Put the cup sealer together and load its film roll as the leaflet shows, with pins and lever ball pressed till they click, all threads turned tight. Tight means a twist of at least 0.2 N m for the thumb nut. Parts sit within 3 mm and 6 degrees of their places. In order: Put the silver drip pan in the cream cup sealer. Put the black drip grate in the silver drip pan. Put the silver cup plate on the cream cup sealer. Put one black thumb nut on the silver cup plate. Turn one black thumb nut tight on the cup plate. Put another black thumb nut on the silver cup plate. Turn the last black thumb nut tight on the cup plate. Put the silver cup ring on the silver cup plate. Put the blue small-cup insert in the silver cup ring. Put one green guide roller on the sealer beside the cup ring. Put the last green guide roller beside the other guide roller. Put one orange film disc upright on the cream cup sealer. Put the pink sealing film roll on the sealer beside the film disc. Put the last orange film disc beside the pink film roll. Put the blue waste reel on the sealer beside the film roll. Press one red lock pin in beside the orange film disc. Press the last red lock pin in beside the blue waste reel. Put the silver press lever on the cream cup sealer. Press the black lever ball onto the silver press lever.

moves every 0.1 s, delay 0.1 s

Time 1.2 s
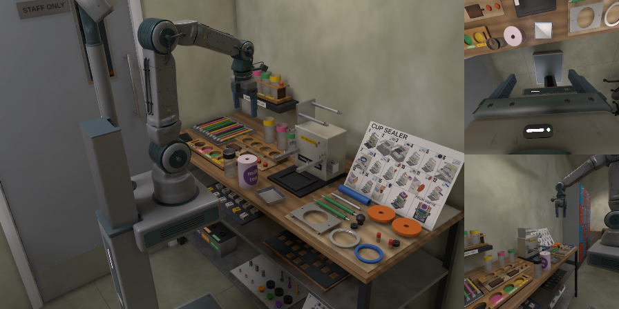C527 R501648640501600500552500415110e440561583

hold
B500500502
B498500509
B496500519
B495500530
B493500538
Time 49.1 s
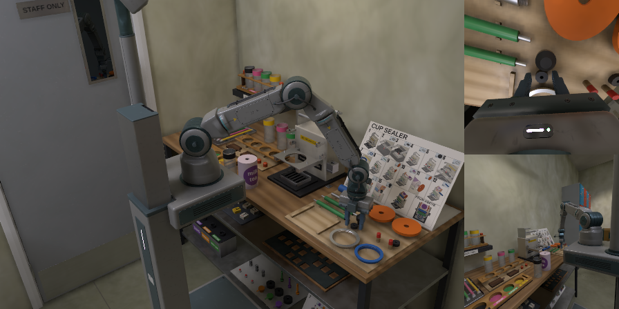C527 R596747586500600500582500443037e545619600

hold
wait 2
R500494500
R499487501
R495483505500498500500
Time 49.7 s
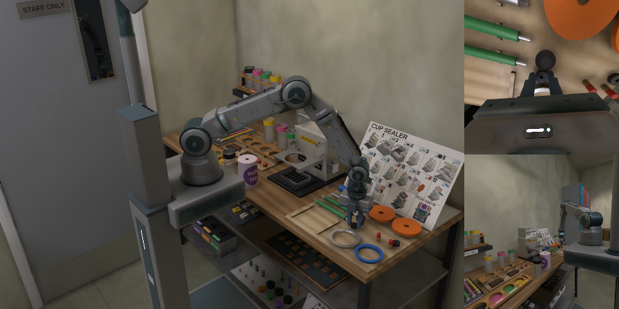C527 R597745586500600500582500443025e544618600

R488482511500496500500
R480479521501493500500
R473475530501491500500
R470474540500488500500e479466525
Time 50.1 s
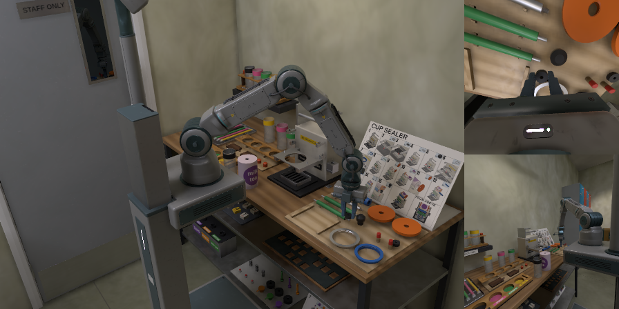C527 R590737592500600500586500449025e540610602

R470475548500487500500
R473477553500486500500
R475479555500486501500
R475480555500486501500
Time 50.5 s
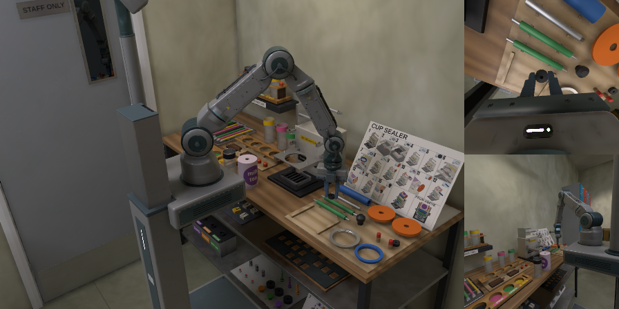C527 R578727612501600500594499467025e531596613

R475480556500486500500
R475480555500487500500
R475481555500486501500
R476483556500486501500
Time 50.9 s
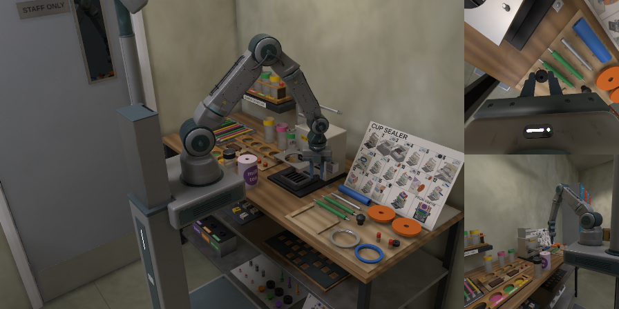C527 R567719636501600500599499486025e521587625

R476484557500486500500
R475486558500486500500
R475489558501486500500
R476493558501486500500e483499527
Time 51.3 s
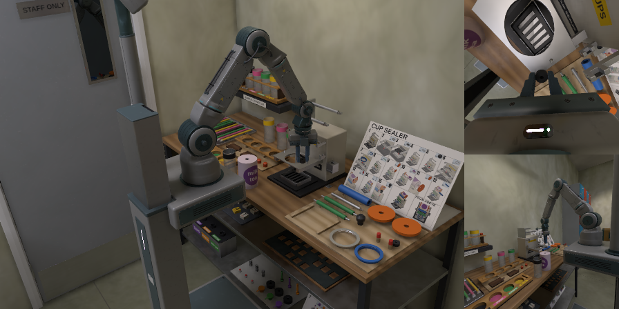C527 R556712659500600500600500507025e511583635

R476496558500487500500
R477497557500487500500
R479497553500488500500
R483498542501490500500
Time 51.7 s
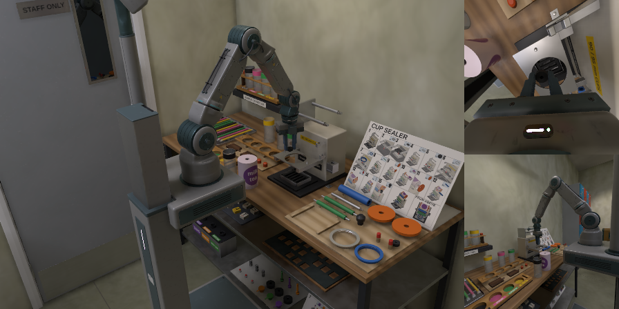C527 R546710683500600500597500526025e505583646

R487501531501492500500
R493505518
R497508508500498500500
R500506502
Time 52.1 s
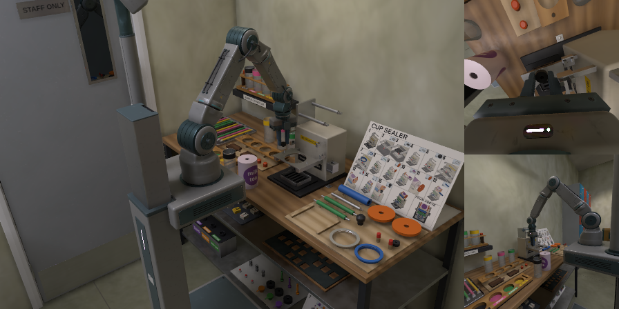C527 R541711694500600500594499535025e502585652

R499503501
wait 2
R500501500
R500502498
R501502496
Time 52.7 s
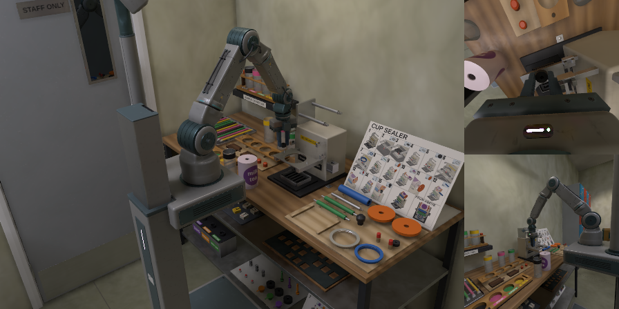C527 R541712694501600501594499535025e503586653

R502502495
R502501495
R502502495
R501502496
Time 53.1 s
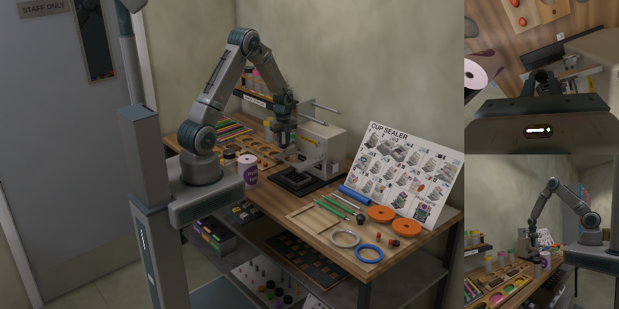C527 R542713693500600501594499535025e504586653

R501504497
R500505498
R500506499
R500505500
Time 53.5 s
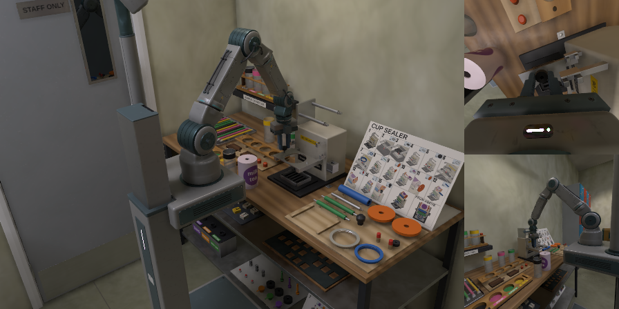C527 R542715692500600500594499535025e505587653

R500505500
R500503500
R500501500
hold
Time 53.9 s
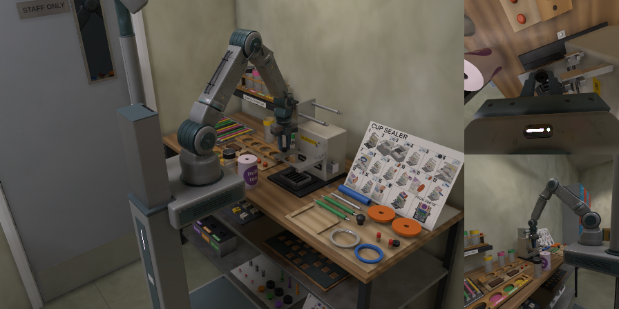C527 R542716692500600501594499535025e505588653

hold
R500501500500500500507
hold
R500501500500507500500
R500501500500519500500
R500501500500533500500
R500501500500546500500
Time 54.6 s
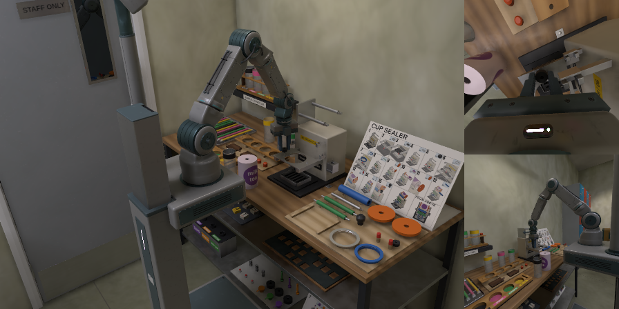C527 R542716692500600501597499524025e505588654

R500501500500554500500
R500501500500557500500
R500500500500558500500
R500500500500558500500
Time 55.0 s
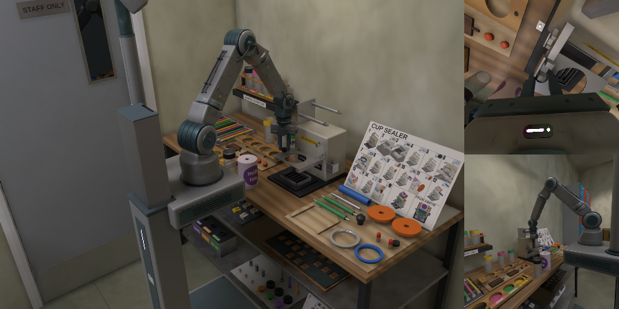C527 R542717692500600500589500455026e500588659

R500500500500557500500e483505519
R500500500500556500500
R500500500500556499500
R500500500500556499500
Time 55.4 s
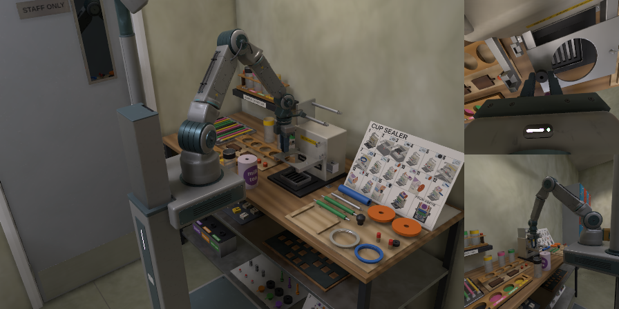C527 R542717692500600500527500404026e493590666

R500500501500557500500
R500500501500557500500
R500499501500556499500
R500499501500556499500
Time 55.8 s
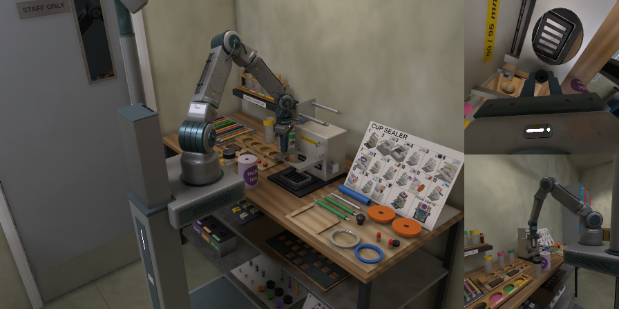C527 R542717692500600500448500415026e487593673

R500499501500556499500
R501499501501557500500
R501499501501551499500e485513515
R501499501500541499500
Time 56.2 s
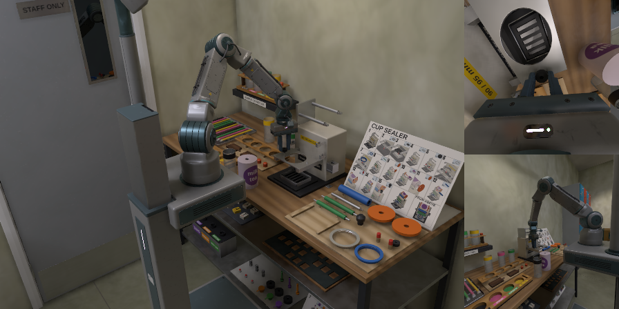C527 R542717691500600500402500479026e480597679

R501499501500527499500
hold
R501499501501503500500
hold
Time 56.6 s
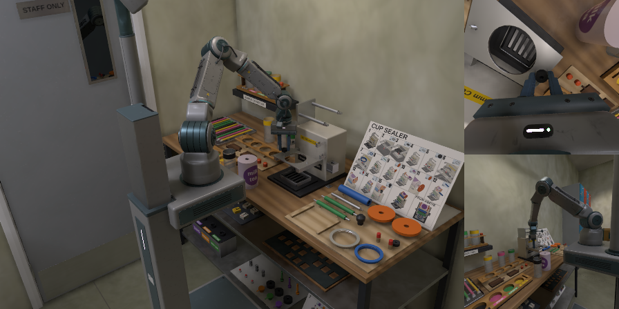C527 R542717691500600500402500521025e476601683

hold
R500500500500500500500
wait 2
R500500500500499500500
R500500500500499500510
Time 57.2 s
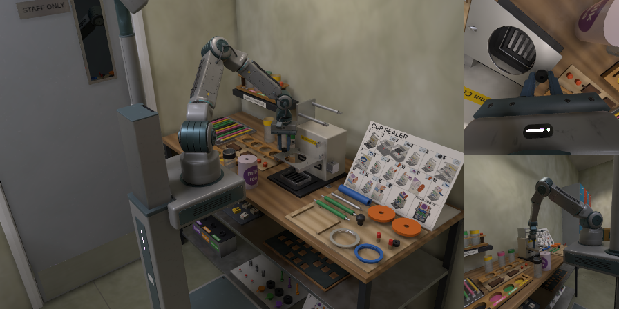C527 R542717691500600500402500522025e477601683

R500500500500499500507
R500500500500500500500
hold
R500500500500495500500
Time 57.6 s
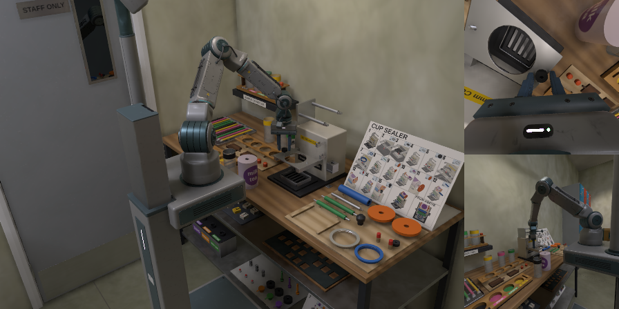C527 R542717692500600500402500522032e477601683

R501499500500483500500
R501499500500470500500
R500499500500457500500
R500500500500448500500
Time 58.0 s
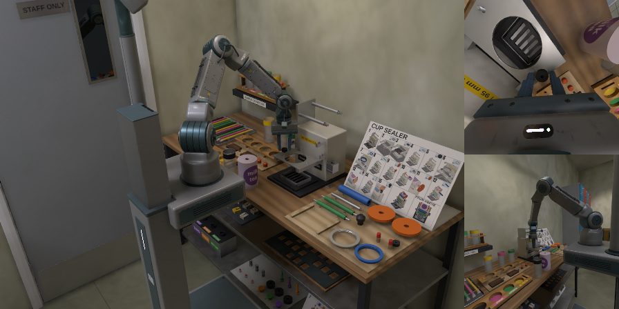C527 R542717692500600500400500491032e478599681

R500500500500444501500
R500500500500443501500e514490486
R500500500500443500500
R499500500500443500500
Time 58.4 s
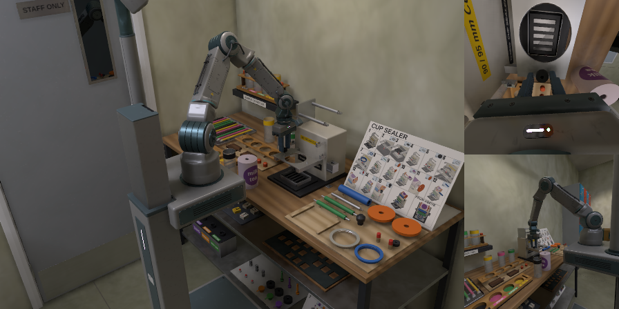C527 R542717692500600500437500422032e485594675

R500500499500444501500
R500500500500444501500
R500500500500443501500
R500500500500443500500
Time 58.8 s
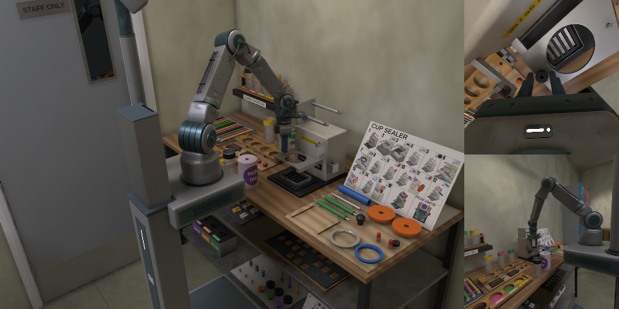C527 R542717692500600500514500401032e491591668

R500500499500444500500
R500500500500444500500
R500500500500444501500
R500500500500444501500e513499487
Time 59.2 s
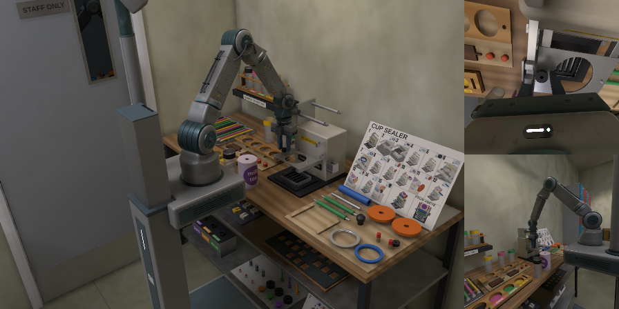C527 R542717692500600500582500442032e498589662

R500500500500444501500
R499500500500443500500
R500500500500443500500
R500500500500444500500
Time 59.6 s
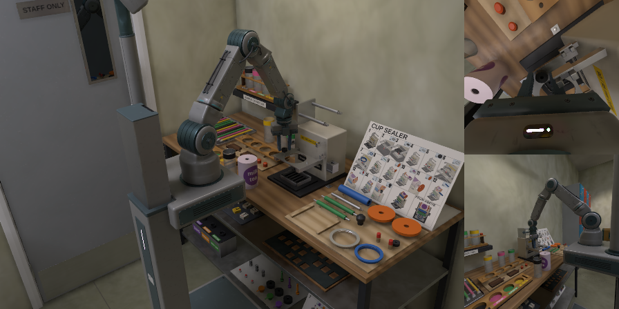C527 R542717692500600500598500521032e503588656

R500500500500444501500
R500500499500448501500
R500500499500457501500
R499501500500470500500
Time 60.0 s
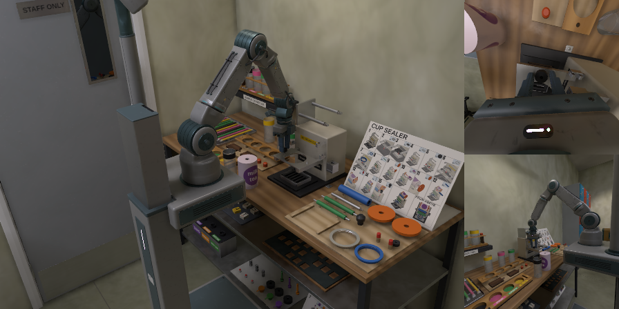C527 R542717692500600500556500583032e510588649

R500501500500485500500
R500500500
hold
R500499500501500500490
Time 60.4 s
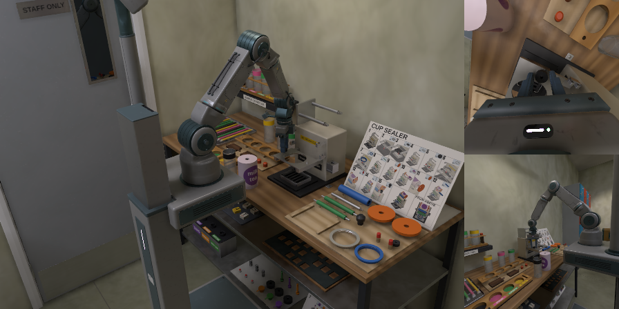C527 R542717692500600499538501592032e512589647

R500500500
hold
hold
R500500500500505500496
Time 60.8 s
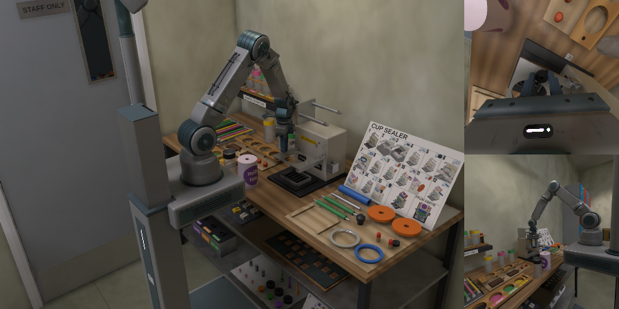C527 R542717692500600500538500593026e512589647

R500500500500517500500
R500500500500530500500
R500500500499544500500e486498515
R500500500499552500500
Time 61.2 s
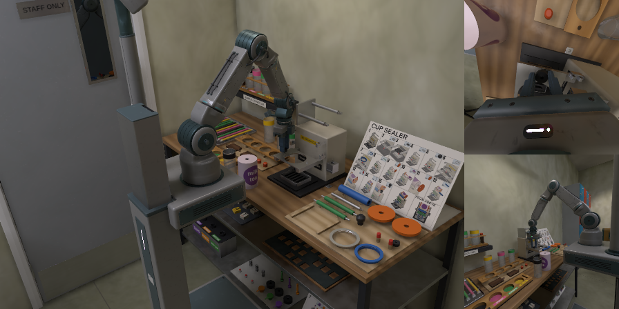C527 R542717692500600500564500577026e510588648

R500500500499556499500
R500500500500556499500
R500500500500556499500
R500499500500557500500
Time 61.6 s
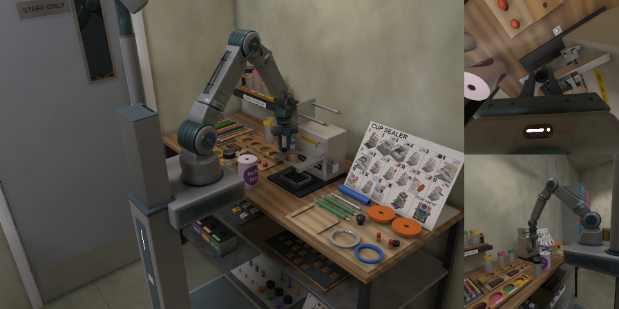C527 R542717692500600500600500507026e504588655

R500499500500557500500
R500499500500556499500
R500499500500556499500
R500499500500557500500e482504518
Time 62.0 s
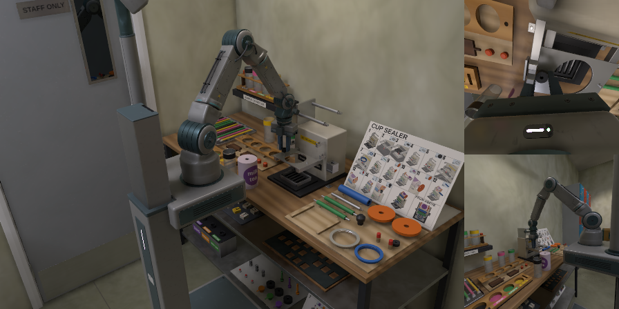C527 R542717692500600500574500432026e498589661

R500499500500557500500
R500499500499556500500
R500499500500556499500
R500499500500556499500
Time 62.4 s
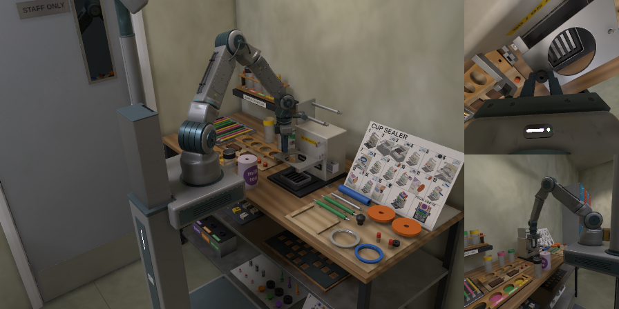C527 R542717692500600500501500400026e491591668

R500498501500556499500
R500498501500557500500
R500498501500557500500
R500498501500556499500
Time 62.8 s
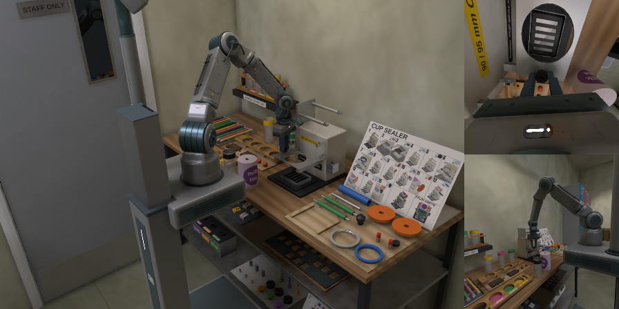C527 R542717691500600500427500431026e485594674

R500498501500556499500
R501498501501553499500e484512515
R501498501501543499500
R501498501500530499500
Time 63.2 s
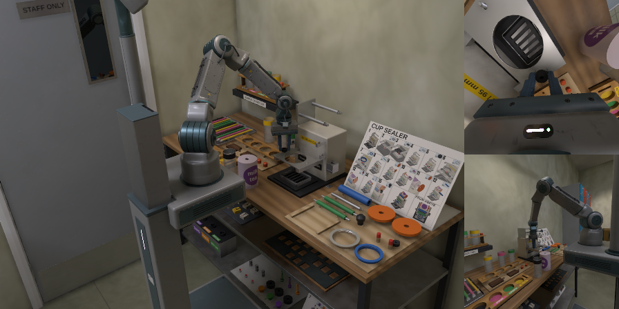C527 R542717691500600500400500502026e479599681

R501498501500515500500
R501498501500505500500
hold
hold
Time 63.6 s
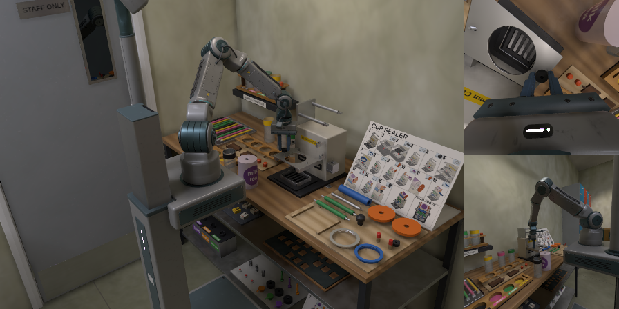C527 R542717691500600499402500522026e476601683

R500500500500500500500
hold
hold
hold
R500500500500500500500
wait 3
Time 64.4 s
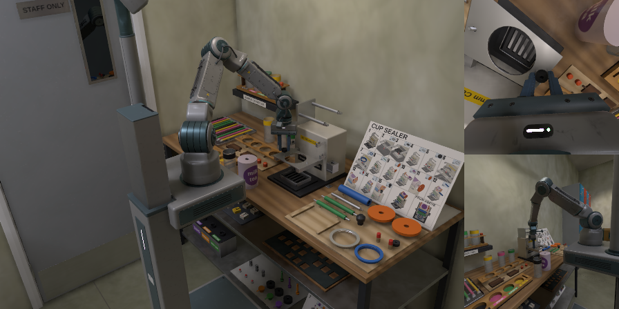C527 R542717691500600499403500523026e476601683

R500500500500500500510
R500500500500500500506
hold
hold
R500500500500498500500
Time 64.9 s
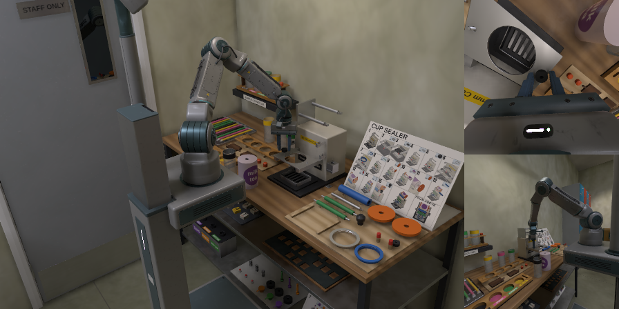C527 R542717691500600499403500523032e476601683

R501499500501488499500
R501498501501475500500
R500498500500461500500
R500500500500450500500
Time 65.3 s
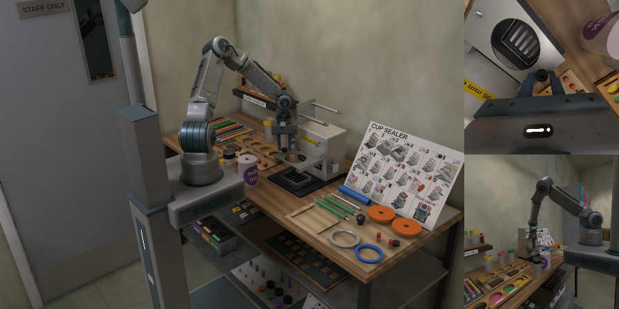C527 R542717692500600500400500498032e478599682

R500500500500445501500
R500500499500443501500
R500500500500443500500e514491486
R500500500500443500500
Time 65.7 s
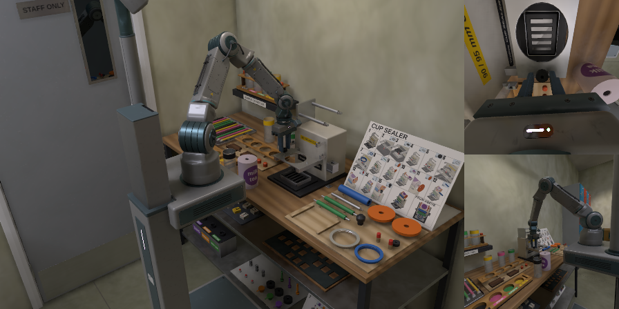C527 R542717692500600500431500427032e484595675

R500500500500444501500
R500500500500444501500
R500500499500444501500
R499500500500443500500
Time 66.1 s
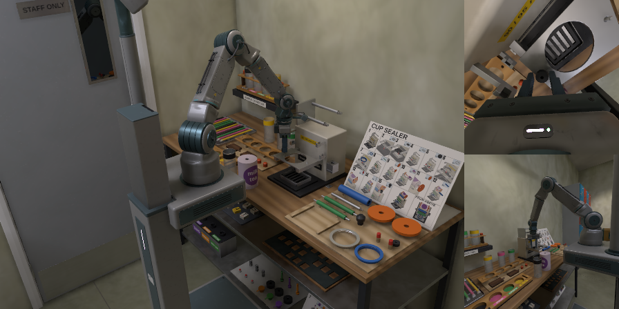C527 R542717692500600500506500400032e490591669

R500500500500443500500
R500500499500444501500
R500499500500444501500e513497487
R500500500500444500500
